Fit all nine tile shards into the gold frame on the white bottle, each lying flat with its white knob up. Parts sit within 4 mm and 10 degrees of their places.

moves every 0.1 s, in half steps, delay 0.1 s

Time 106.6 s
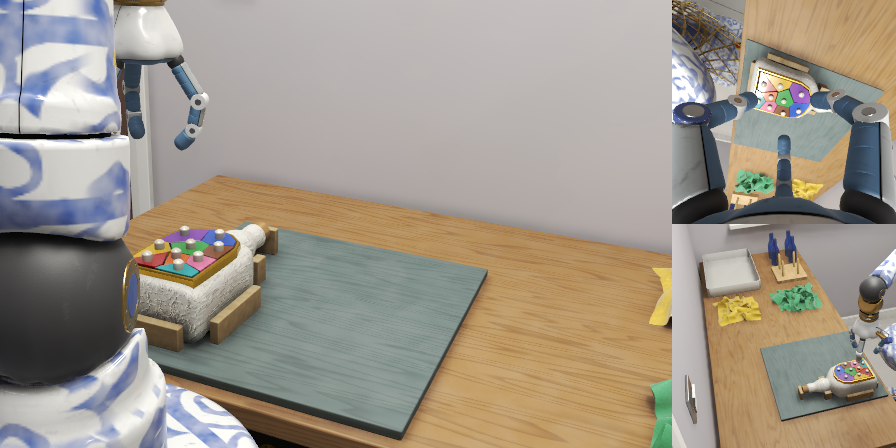C522 R448558458501600500555500583067t500459643i536521643m464521644e454475380

hold
hold
hold
hold
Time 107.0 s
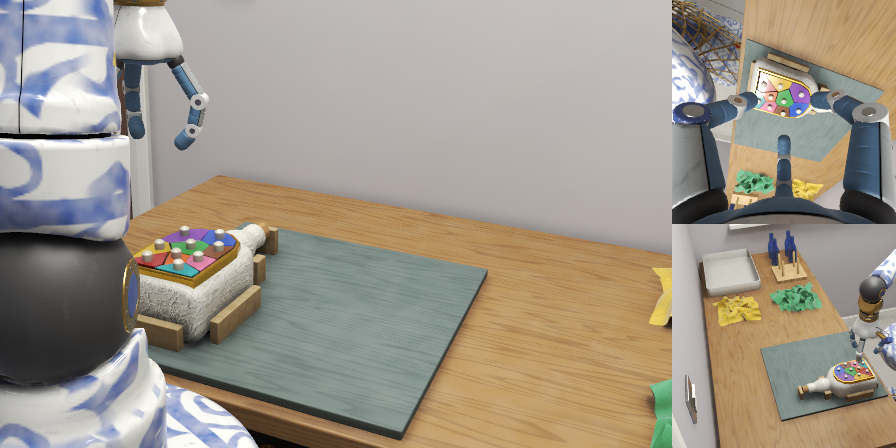C522 R448558458501600500555500583067t500459643i536521643m464521644e454475380

done
